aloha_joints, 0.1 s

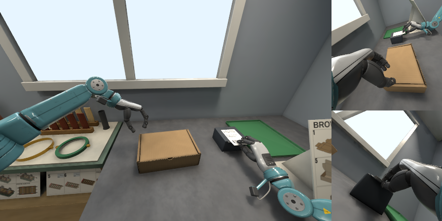R joints 79 76 -104 114 -66 -59 140, 592 -345 879, 90 8 -42, 42 3 91, 0, tips 15 42 124, 21 54 125, 4 55 125. L joints 102 34 -72 71 112 -73 -12, 605 118 963, -29 -23 -93, -58 81 -2, 36, tips 15 -22 125, 21 -72 125, 4 -73 126. Torso joints 179. Base. Head 0 29. Camera 217 0 1258, 88 0 -48, 0 -100 0
[1.773, 0.601, -1.257, 1.241, 1.956, -1.279, -0.218, 0.37, 0.015, -0.022, 0.125, 0.021, -0.072, 0.125, 0.004, -0.073, 0.126, 1.373, 1.330, -1.820, 1.991, -1.160, -1.030, 2.446, 0.00, 0.015, 0.042, 0.124, 0.021, 0.054, 0.125, 0.004, 0.055, 0.125, 0.179, 0.000, 0.000, 0.000, 0.002, 0.499]

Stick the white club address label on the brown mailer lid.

[1.774, 0.602, -1.257, 1.244, 1.956, -1.279, -0.216, 0.38, 0.015, -0.022, 0.125, 0.021, -0.073, 0.125, 0.004, -0.073, 0.126, 1.385, 1.426, -1.805, 2.109, -1.130, -0.996, 2.398, 0.00, 0.016, 0.055, 0.119, 0.020, 0.044, 0.121, 0.004, 0.050, 0.123, 0.179, 0.000, 0.000, 0.000, 0.002, 0.499]
